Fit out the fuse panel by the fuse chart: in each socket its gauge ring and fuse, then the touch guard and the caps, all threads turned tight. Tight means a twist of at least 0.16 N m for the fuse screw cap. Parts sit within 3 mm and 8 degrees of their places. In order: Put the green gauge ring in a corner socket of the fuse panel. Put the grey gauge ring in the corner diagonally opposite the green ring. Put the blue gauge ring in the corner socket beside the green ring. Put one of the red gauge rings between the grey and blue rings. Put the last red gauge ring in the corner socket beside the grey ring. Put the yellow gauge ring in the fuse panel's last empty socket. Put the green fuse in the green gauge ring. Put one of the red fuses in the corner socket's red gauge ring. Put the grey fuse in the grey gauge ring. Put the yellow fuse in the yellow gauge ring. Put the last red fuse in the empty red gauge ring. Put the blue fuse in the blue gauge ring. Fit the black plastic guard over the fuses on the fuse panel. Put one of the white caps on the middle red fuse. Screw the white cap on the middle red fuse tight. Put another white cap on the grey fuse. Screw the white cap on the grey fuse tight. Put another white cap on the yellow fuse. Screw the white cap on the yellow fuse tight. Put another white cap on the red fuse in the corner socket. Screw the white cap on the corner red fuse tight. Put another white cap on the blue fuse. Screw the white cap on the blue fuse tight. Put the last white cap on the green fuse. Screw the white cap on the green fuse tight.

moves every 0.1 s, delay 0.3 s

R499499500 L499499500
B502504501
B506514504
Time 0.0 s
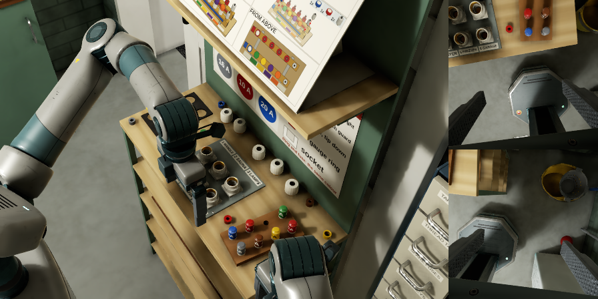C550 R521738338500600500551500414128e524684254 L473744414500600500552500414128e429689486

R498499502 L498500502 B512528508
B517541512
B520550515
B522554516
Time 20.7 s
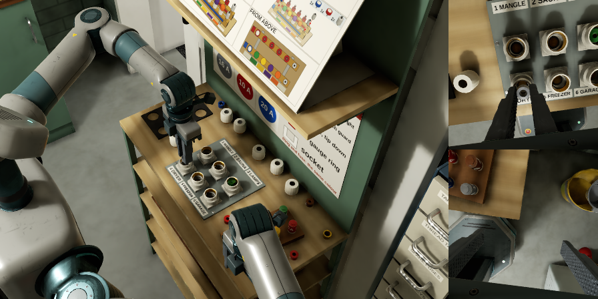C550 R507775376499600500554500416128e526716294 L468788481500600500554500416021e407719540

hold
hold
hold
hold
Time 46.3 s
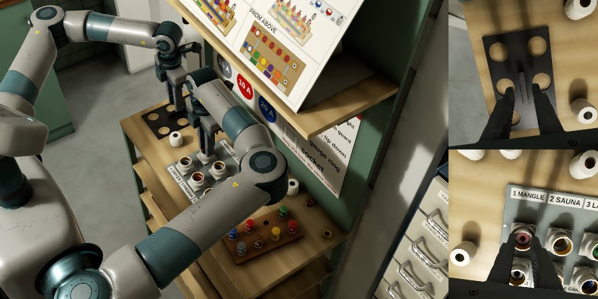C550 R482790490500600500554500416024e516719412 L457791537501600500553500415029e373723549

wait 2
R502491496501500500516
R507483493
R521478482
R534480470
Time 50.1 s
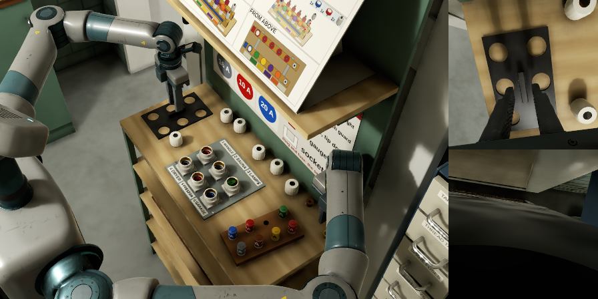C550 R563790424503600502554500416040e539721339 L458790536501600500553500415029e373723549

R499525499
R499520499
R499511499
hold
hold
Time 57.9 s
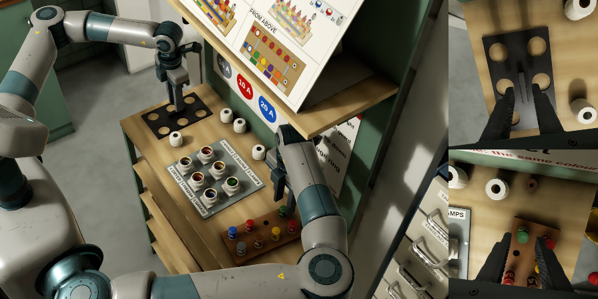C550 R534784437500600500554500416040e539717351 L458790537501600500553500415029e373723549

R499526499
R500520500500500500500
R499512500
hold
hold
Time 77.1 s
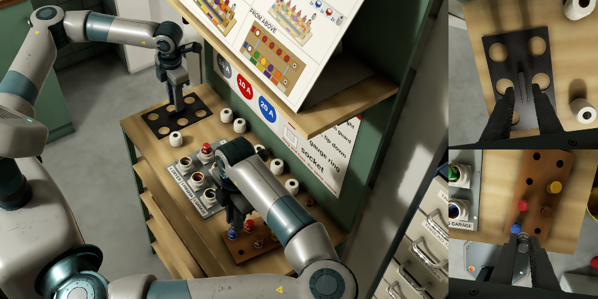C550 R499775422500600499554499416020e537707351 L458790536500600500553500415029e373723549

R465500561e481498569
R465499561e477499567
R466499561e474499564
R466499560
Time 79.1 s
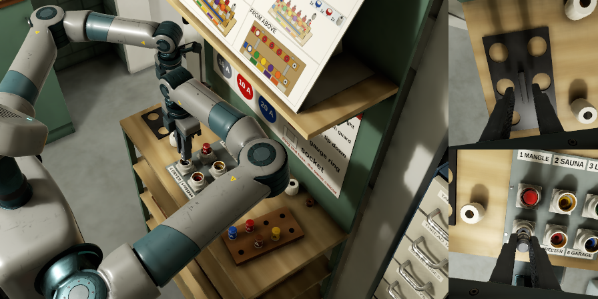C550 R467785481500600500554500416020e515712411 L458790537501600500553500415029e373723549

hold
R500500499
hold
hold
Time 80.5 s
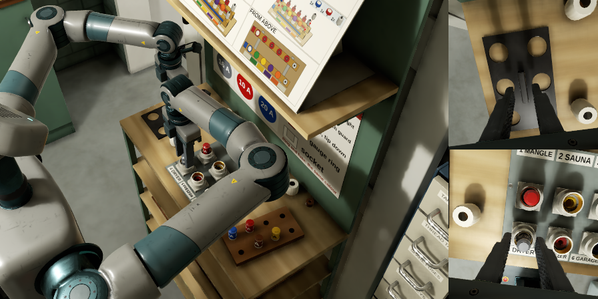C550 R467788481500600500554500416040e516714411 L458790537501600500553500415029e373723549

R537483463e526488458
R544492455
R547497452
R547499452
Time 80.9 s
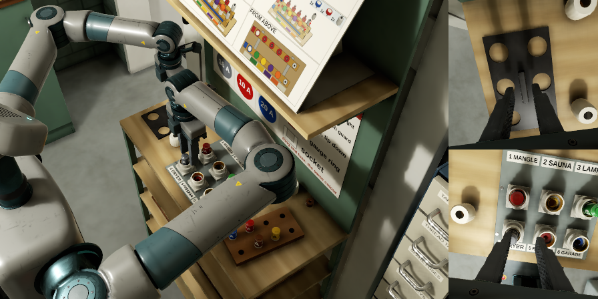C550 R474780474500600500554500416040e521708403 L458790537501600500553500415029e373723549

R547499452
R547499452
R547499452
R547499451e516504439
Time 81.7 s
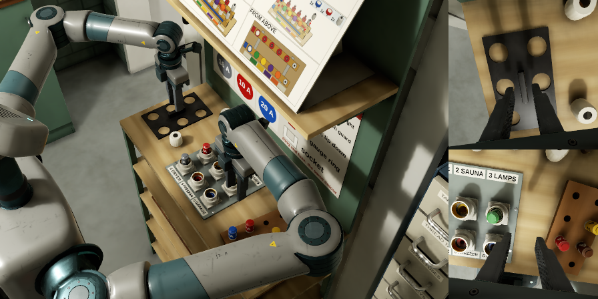C550 R507780442500600500554500416040e537710362 L458790537501600500553500415029e373723549

R542506458
R532509466
R520511478
R509509489
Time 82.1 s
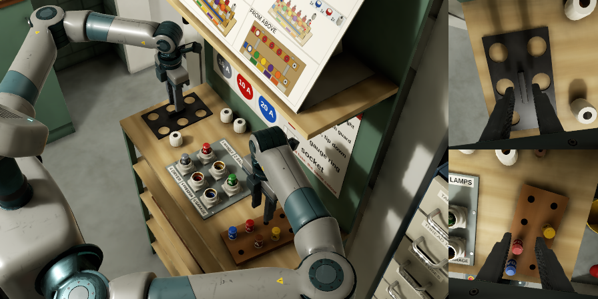C550 R523780426500600500554500416040e538712342 L458790536501600500553500415029e373723549

hold
hold
hold
hold
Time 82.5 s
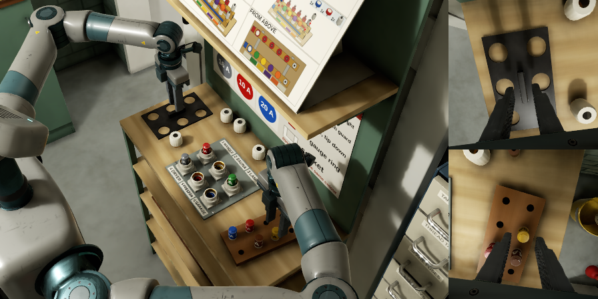C550 R528784421500600500554500416040e538715336 L458790536501600500553500415029e373723549

R500511499
R500521499
R499526499
R499520499
R499512499
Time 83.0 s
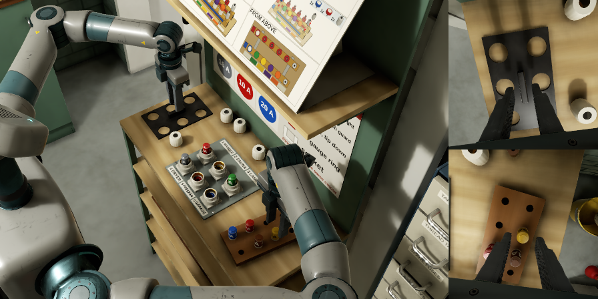C550 R528785421500600500554500416040e538715336 L458790536501600500553500415029e373723549

R499505499501500500500
hold
hold
hold
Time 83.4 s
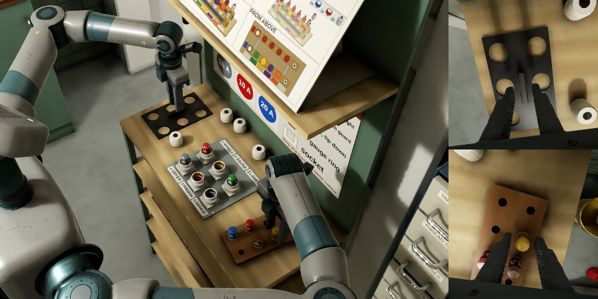C550 R528792421500600500554500416040e539720336 L458790536501600500553500415029e373723549

R500499500500500500460
hold
hold
R499499499
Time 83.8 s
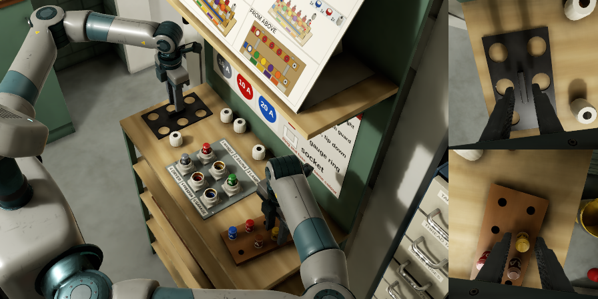C550 R528793420500600500554500416040e539720336 L458790536501600500553500415029e373723549

R499494499
R499486499
R499475501e499485503
R497464503
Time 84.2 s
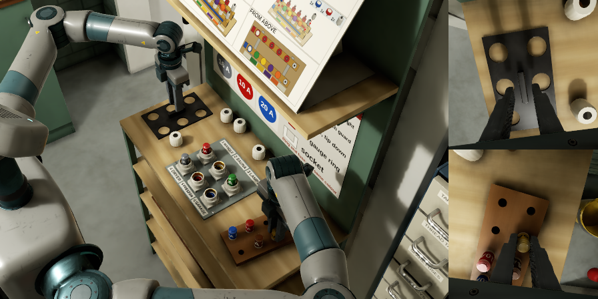C550 R528793421500600500554500416020e539720336 L458790536501600500553500415029e373723549

R494457508
R489457513
R483463523
R475473534
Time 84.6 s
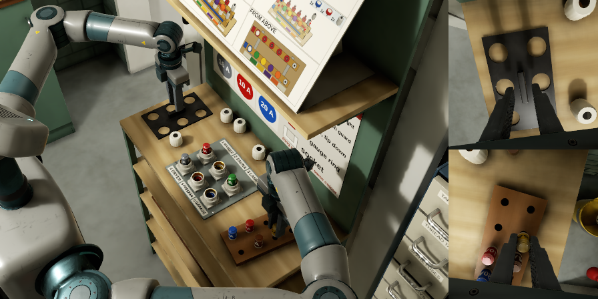C550 R528784421500600500554500416020e538714337 L458790536501600500553500415029e373723549

R469483545e496485553
R465491551
R463496553
R462499554
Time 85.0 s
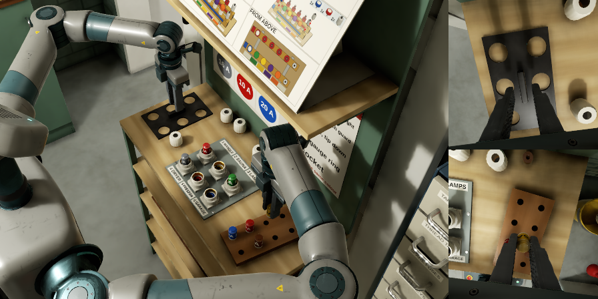C550 R522772430500600500554500416020e538708349 L458790536500600500553500415029e373723549

R463499554
R463499554
R463500553e479497561
R463503553
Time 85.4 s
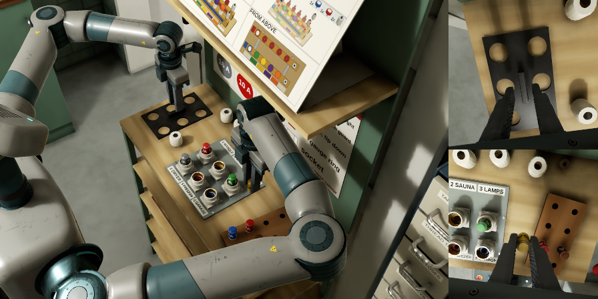C550 R511771446500600499554500416020e535706365 L458790537500600500553500415029e373723549

R467509547
R474518536
R483522523
R492520511
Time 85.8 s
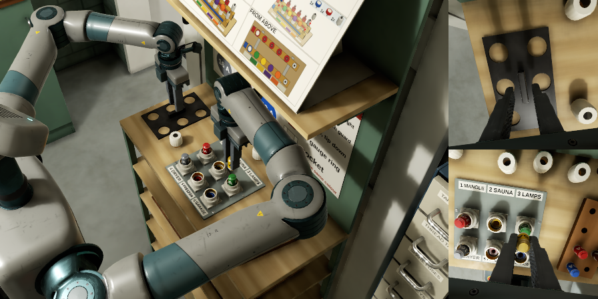C550 R497772468500600499554500416020e527705391 L458790537501600500553500415029e373723549

R496513504
R499506500
R499502499
hold
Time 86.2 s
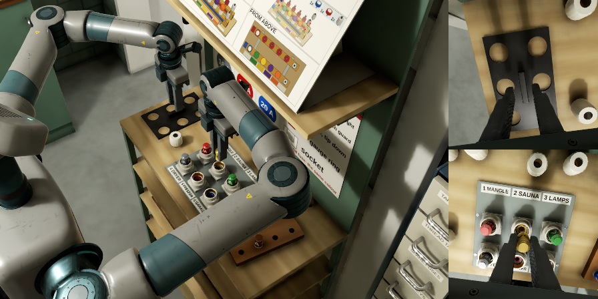C550 R492779476500600500554500416020e524709397 L458790537501600500553500415029e373723549

hold
hold
R500506499
R500514499
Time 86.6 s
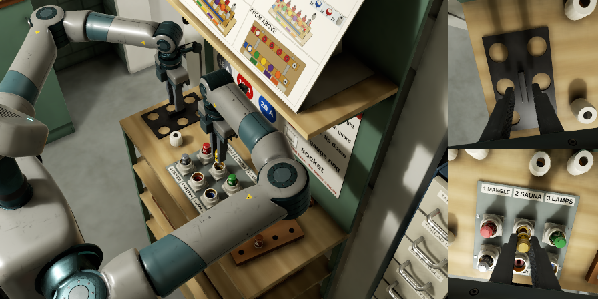C550 R491780476500600500554500416020e524710397 L458790537501600500553500415029e373723549

R500520499
R500521499
R500517498
R499513498
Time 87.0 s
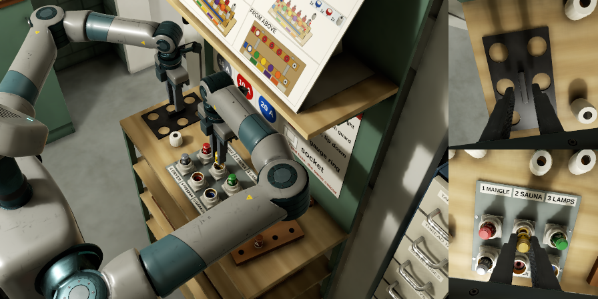C550 R491783476500600500554500416020e524711398 L458790537501600500553500415029e373723549

hold
hold
hold
R500499499
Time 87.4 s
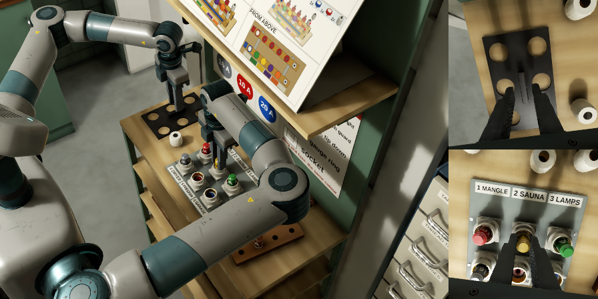C550 R491789476500600500554500416020e525715398 L458790537501600500553500415029e373723549

hold
hold
R500499499500500500520
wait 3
R500494498
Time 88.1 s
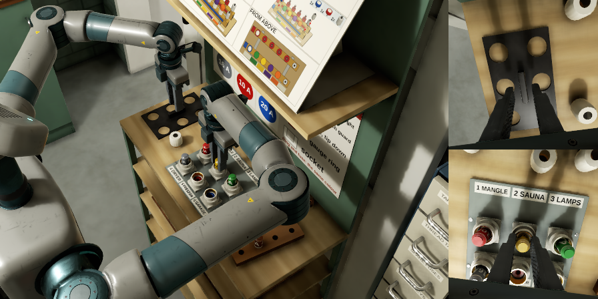C550 R491789476500600500554500416039e525715398 L458790537501600500553500415029e373723549

R500486498
R503477491
R507472479
R514475463e514483467
R520484449
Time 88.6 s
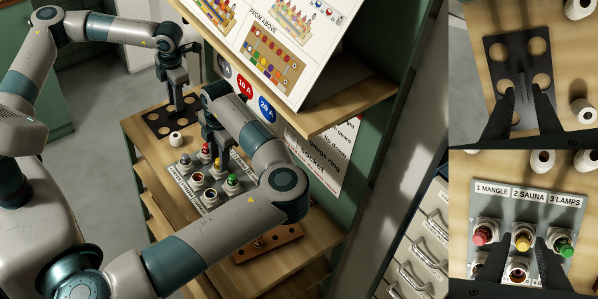C550 R491788476500600500554500416040e525714398 L458790537501600500553500415029e373723549

R524493440
R525498435
R526499434
R526499434
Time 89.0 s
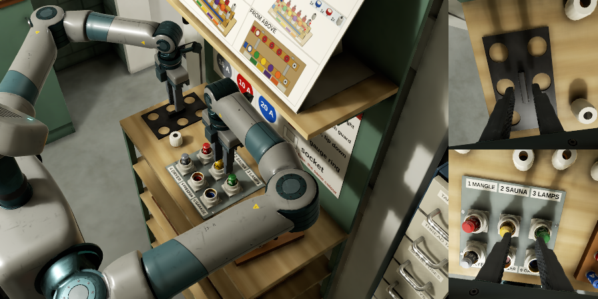C550 R497780464500600501554500416040e531709382 L458790537501600500553500415029e373723549

R524502437e512504436
R522506442e508505441
R518509454
R511511470
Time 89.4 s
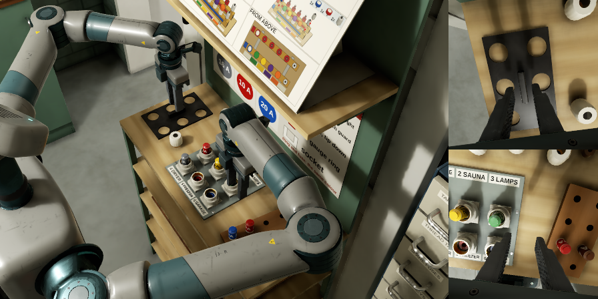C550 R506780442500600501554501416040e537710359 L458790537501600500553500415029e373723549

R505509485
R501506494
R500502498
hold
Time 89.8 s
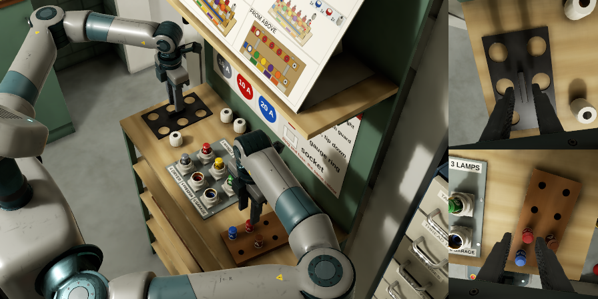C550 R511783427500600501554501416040e538712346 L458790536501600500553500415029e373723549

hold
R499511499
R499521499
R499525499
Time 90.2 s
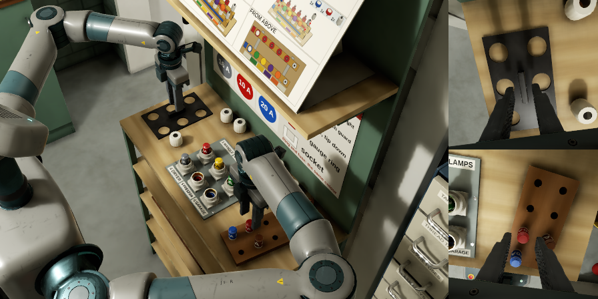C550 R512784427500600500554500416040e538713346 L458790537501600500553500415029e373723549

R500520499
R500511499
hold
R499501499
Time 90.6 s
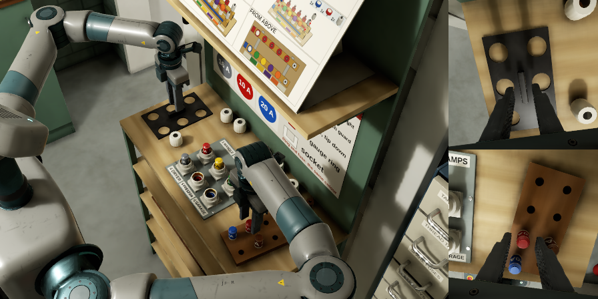C550 R512791427500600500554500416040e539717346 L458790537501600500553500415029e373723549

hold
hold
hold
R500499499500500500460
hold
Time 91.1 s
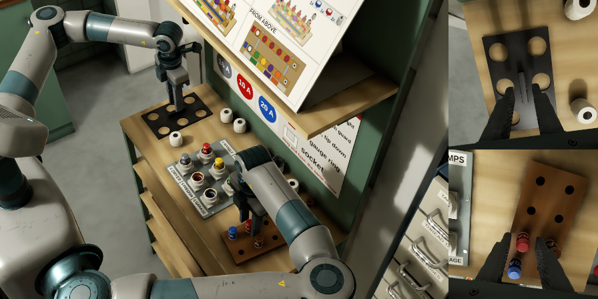C550 R511793427500600500554500416040e539718346 L458790537501600500553500415029e373723549

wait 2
R499498499
R499490500
R499481500
R496468503
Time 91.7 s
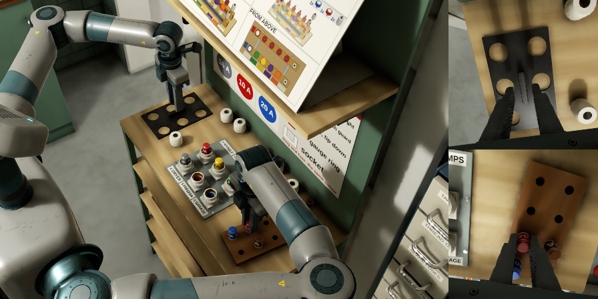C550 R512793427500600500554500416020e539718346 L458790537501600500553500415029e373723549

R493461506e497476508
R485460515
R477465524
R467476535
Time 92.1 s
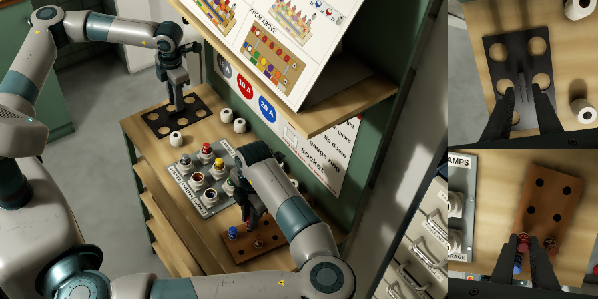C550 R511787427500600500554500416020e539715347 L458790536501600500553500415029e373723549

R460486543
R455494548e487492563
R454498549e483493564
R454499549
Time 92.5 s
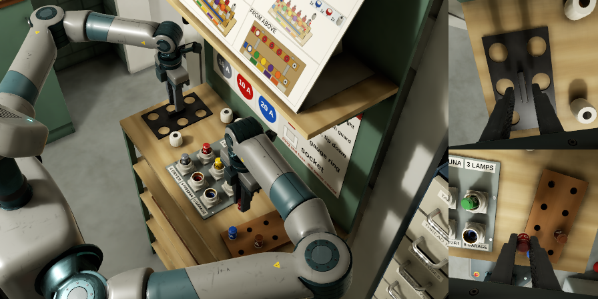C550 R505775435500600500554500416020e537707356 L458790536501600500553500415029e373723549

R455501548
R459506544
R466512536
R477514524
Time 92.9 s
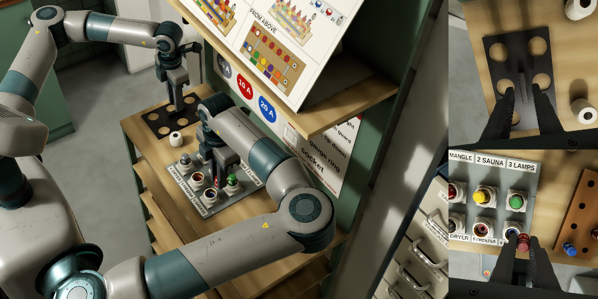C550 R488774454500600499554499416020e529704384 L458791537500600500553500415029e373723549

R488513512
R495508503
hold
hold
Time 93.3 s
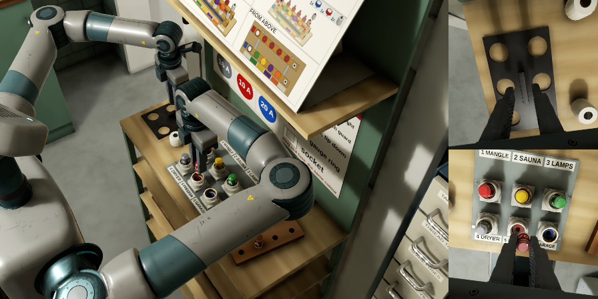C550 R477778466500600499554499416020e524706396 L457791537501600500553500415029e373723549

hold
R500507500
R500514500
R500520499
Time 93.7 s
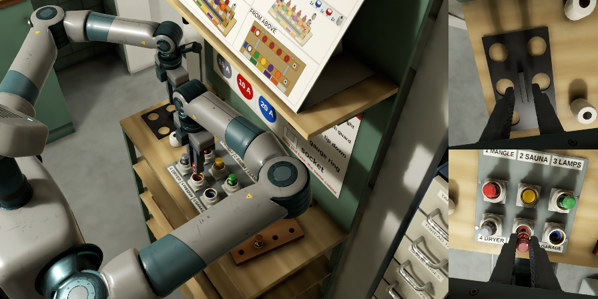C550 R476780466500600500554500416020e524707396 L458790537501600500553500415029e373723549

R500521499
R500518498
R500513498e500506502
R500507498
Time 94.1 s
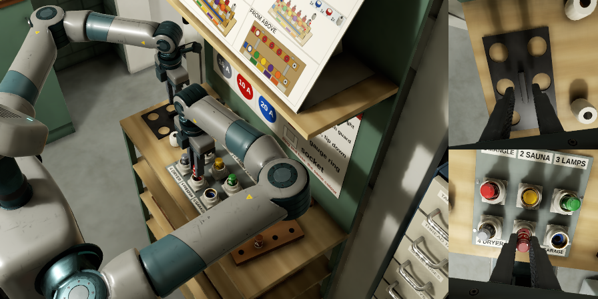C550 R476785467500600500554500416020e524710397 L458790537501600500553500415029e373723549

hold
hold
hold
R500499499500500500520
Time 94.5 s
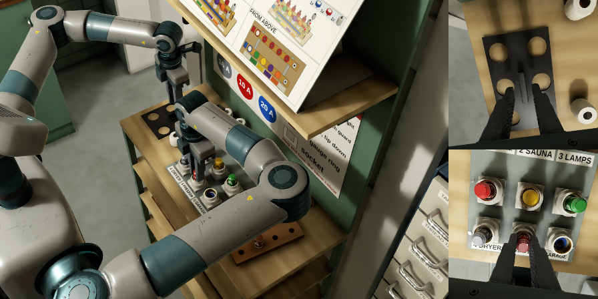C550 R476789467500600500554500416020e525712397 L458790537501600500553500415029e373723549

hold
hold
hold
R499498499
R499491499
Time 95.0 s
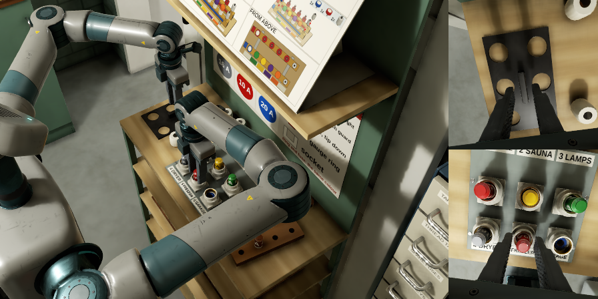C550 R476789467500600500554500416040e525712397 L458790537501600500553500415029e373723549

R501482497
R506475487
R512473474
R521479460
R527487449
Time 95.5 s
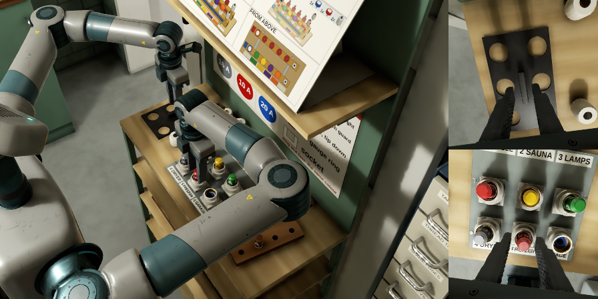C550 R476787467500600500554500416040e525711397 L458790537501600500553500415029e373723549

R530496442500500500500
R531499440e520501437
R531499440e517501434
R530500440e514504433
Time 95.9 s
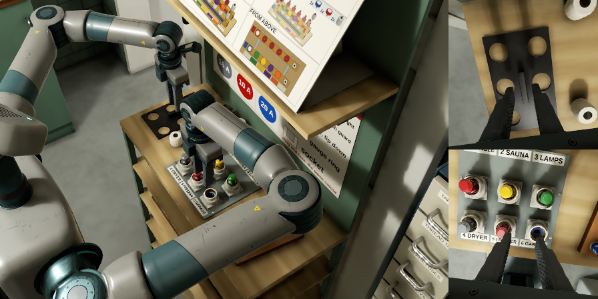C550 R482780456500600500554500416040e530707385 L458790537501600500553500415029e373723549

R528503444e510507438
R525508451e507510445
R517511465
R510511480
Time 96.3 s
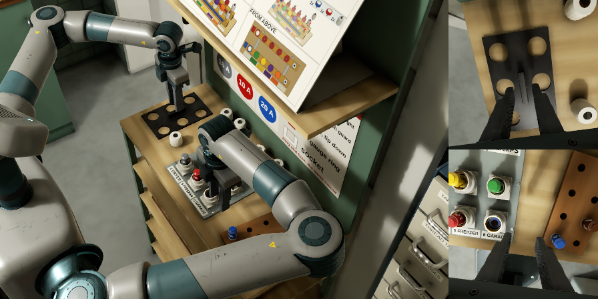C550 R493780435500600501554501416040e536707362 L458790537501600500553500415029e373723549

hold
R501503497
hold
hold
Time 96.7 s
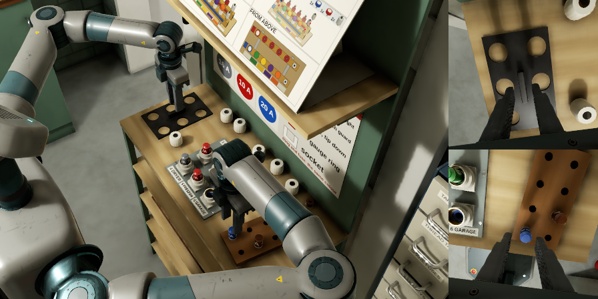C550 R500783422500600501554501416040e538710346 L458790536501600500553500415029e373723549

hold
R499511499
R499522499
R499526499
R500520500
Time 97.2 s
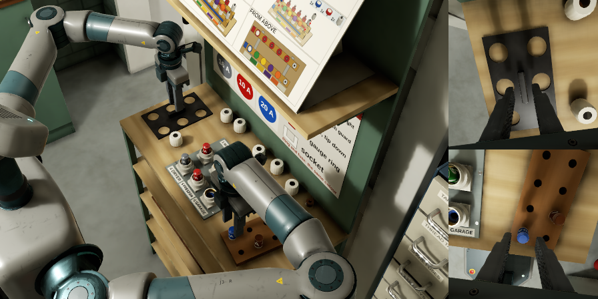C550 R500784422500600500554500416040e538711346 L458790536501600500553500415029e373723549

R500511499
hold
hold
hold
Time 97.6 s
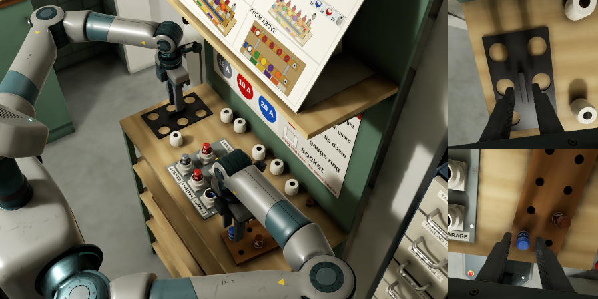C550 R500792422500600500554500416040e539716346 L458790537501600500553500415029e373723549

R499500499500500500460
hold
hold
hold
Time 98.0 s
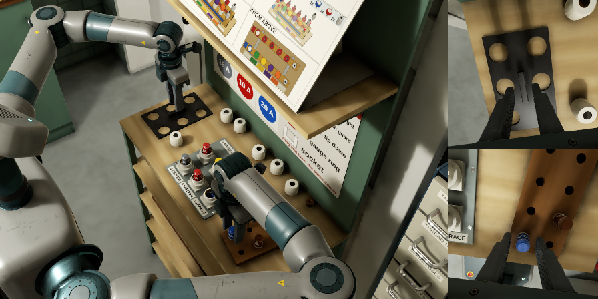C550 R500793422500600500554500416038e539717346 L458790536501600500553500415029e373723549

R500498499
R500491500
R499482501
R497471505
R493465511e497477512
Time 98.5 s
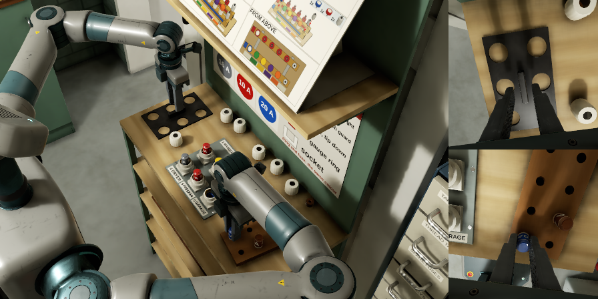C550 R500792422500600500554500416020e539716346 L458790537501600500553500415029e373723549

R487467523e495476528
R482473535
R477484546
R474492552
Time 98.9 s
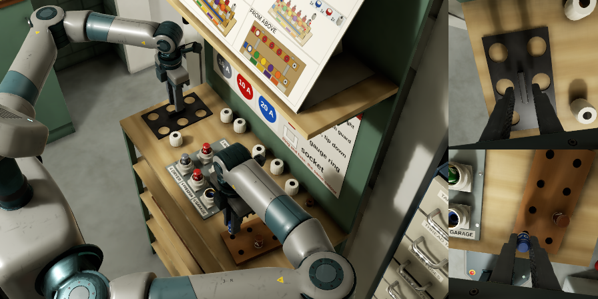C550 R500785423500600500554500416020e538712348 L458790536501600500553500415029e373723549

R473499552
R475501547e485499555
R481503535
R488504522
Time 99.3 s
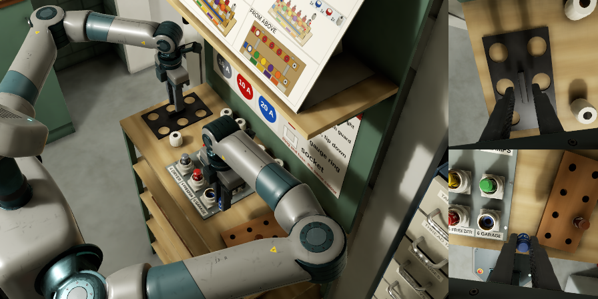C550 R492778440500600499554499416020e534706370 L458791537500600500553500415029e373723549

R494504509
hold
hold
hold
